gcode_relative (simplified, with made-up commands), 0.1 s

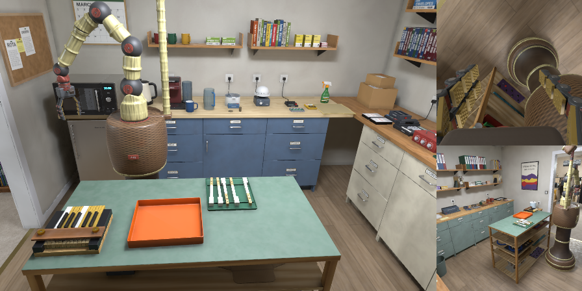R -39 -401 259, -1 1 -100, -72 70 1, 92. Base. Camera 1715 334 853, -90 10 -42, 10 99 2

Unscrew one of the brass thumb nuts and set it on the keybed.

G91 G1 X29.4 Y5.9 Z-2.9 A0.0 B0.2 C-1.6 S52.1
